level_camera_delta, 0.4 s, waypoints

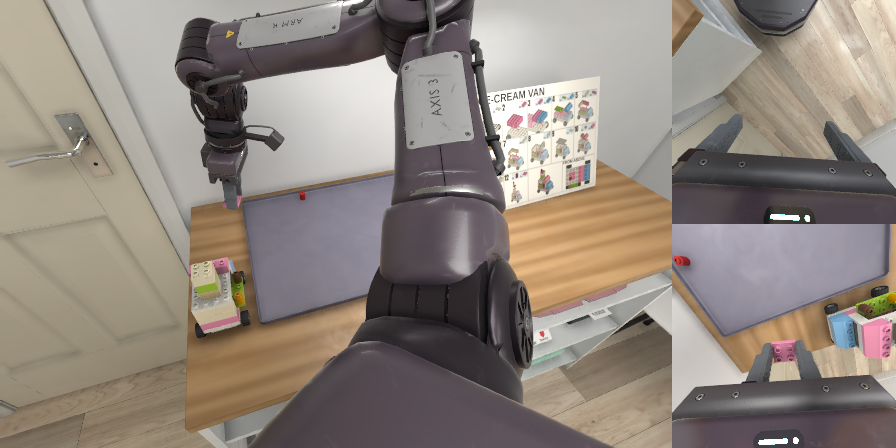R -208 397 501, -12 99 1, 2 1 -100, 31. L -441 405 40, 0 100 0, -45 0 -89, 110. Base. Head -63 43. Camera 545, 0 69 73, 100 0 0

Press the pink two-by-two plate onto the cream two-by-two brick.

R494462368499480500470 L500500500500500500500 B500500500
